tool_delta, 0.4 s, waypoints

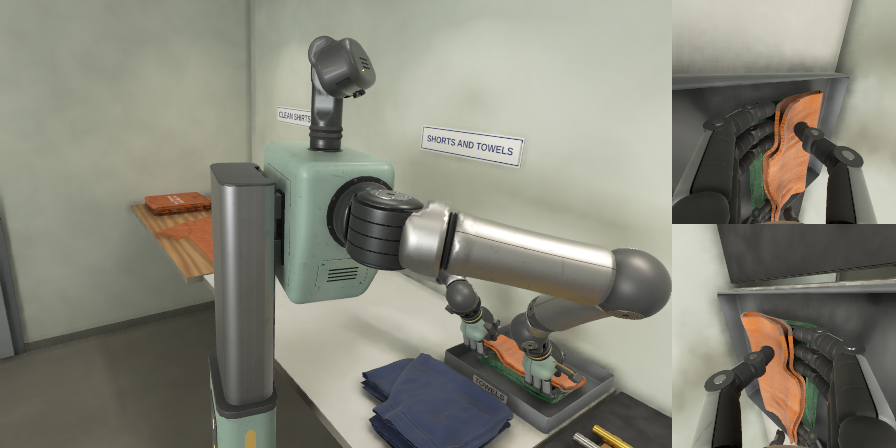R 565 657 910, 54 77 35, -63 64 -44, 22, tips 0 -20 145, 23 19 146, 0 19 147, -23 19 147. L 460 658 1066, 53 77 36, 64 -64 42, 22, tips 0 21 145, 23 -19 147, 0 -19 147, -23 -19 147. Base. Camera 722, 1 30 95, 100 -5 0

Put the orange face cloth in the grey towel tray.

R500504489500500500509t500495500i500505500m500505500r500505500 L500496489500500500508t500505500i500495500m500495500r500495500 B500500500
